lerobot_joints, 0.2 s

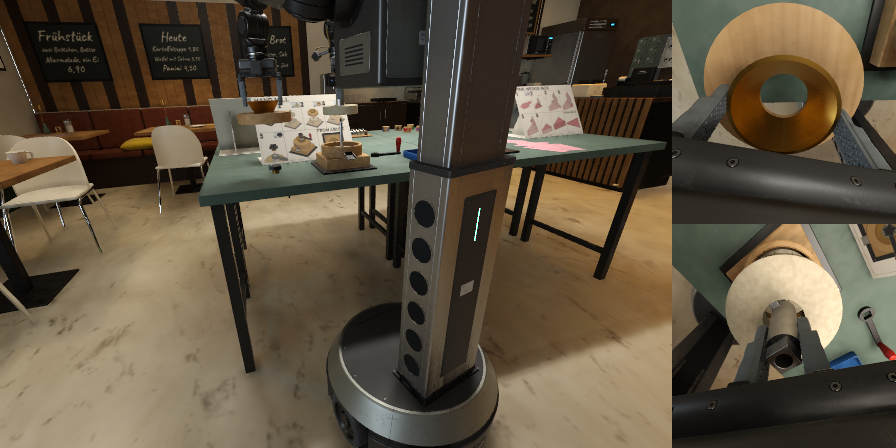R joints 114 5 -107 104 -70 20 -46, 470 -37 1041, 0 -1 -100, 82 -58 0, 28. L joints 118 36 -117 119 -71 15 -37, 468 254 1031, 0 0 -100, -47 -89 0, 102. Torso joints 755. Base. Camera -562 578 1049, 80 -45 -40, -50 -86 -4
{"right_j1.pos": 114.2, "right_j2.pos": 5.0, "right_j3.pos": -107.1, "right_j4.pos": 104.0, "right_j5.pos": -70.0, "right_j6.pos": 19.8, "right_j7.pos": -45.9, "right_grip.pos": 25, "left_j1.pos": 118.1, "left_j2.pos": 35.9, "left_j3.pos": -116.6, "left_j4.pos": 119.2, "left_j5.pos": -70.8, "left_j6.pos": 15.0, "left_j7.pos": -37.1, "left_grip.pos": 93, "t1.pos": 755.3, "forward.pos": 0.0, "left.pos": 0.0, "turn_left.pos": 0.0}

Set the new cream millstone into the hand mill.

{"right_j1.pos": 112.8, "right_j2.pos": 5.2, "right_j3.pos": -107.6, "right_j4.pos": 105.0, "right_j5.pos": -69.5, "right_j6.pos": 18.0, "right_j7.pos": -45.2, "right_grip.pos": 1, "left_j1.pos": 118.2, "left_j2.pos": 35.9, "left_j3.pos": -116.5, "left_j4.pos": 119.5, "left_j5.pos": -70.9, "left_j6.pos": 15.0, "left_j7.pos": -36.9, "left_grip.pos": 84, "t1.pos": 755.8, "forward.pos": 0.0, "left.pos": 0.0, "turn_left.pos": 0.0}
